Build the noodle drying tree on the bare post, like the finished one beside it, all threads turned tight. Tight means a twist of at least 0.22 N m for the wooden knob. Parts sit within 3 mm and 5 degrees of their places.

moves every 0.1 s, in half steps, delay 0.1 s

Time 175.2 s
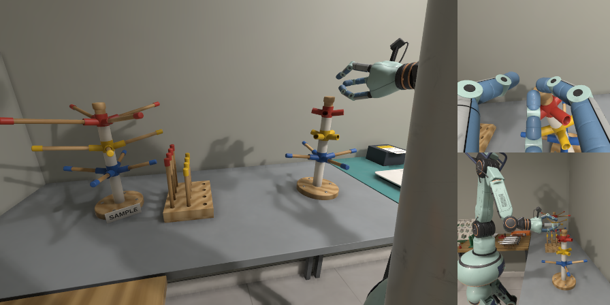C519 R581504413446506584561571535018t500471647i511506647m491505646e589425324

R383546484525454485500
R385560482521458485500
R391568480519462487500
R393572480519464487500
R395578476519466487500
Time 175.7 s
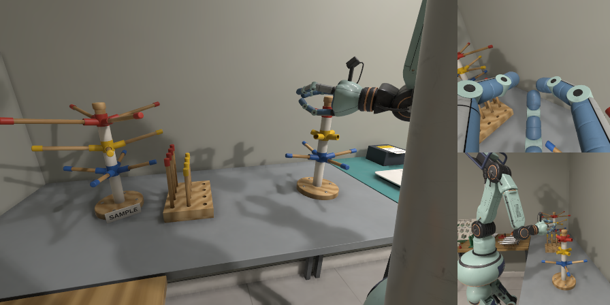C519 R550519407419500559550553569018t500471647i511506647m491505646e589436345

R399580475519468487500
R399584473519468487500
R401584471521468485500
R407584471523468487500
R408586469523468489500
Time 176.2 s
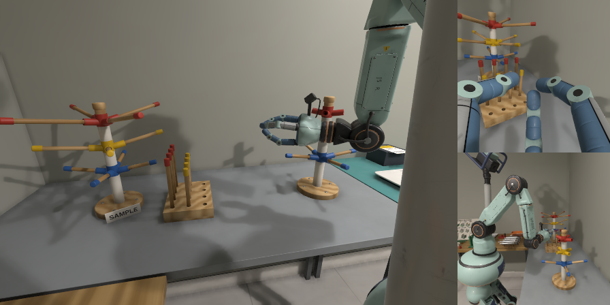C519 R523542398405502533531532589018t500471647i511506647m491505646e579454364

R409588471525470489500
R409588471526472491500
R409586473528474494500
R409580479526476495500
R413564485520482497500
